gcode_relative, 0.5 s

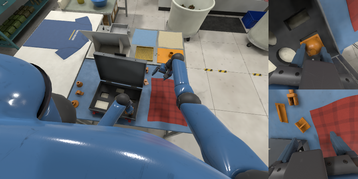R 641 10 137, -4 34 -94, 11 -93 -34, 94. L 321 148 69, 9 -7 -99, -53 -85 1, 45. Base. Camera 91 22 888, 44 16 -89, 34 -94 0

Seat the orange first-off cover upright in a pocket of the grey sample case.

T2 G91 G1 X1.2 Y-1.2 Z-4.7 A-0.5 B-0.1 C0.0 S38.0
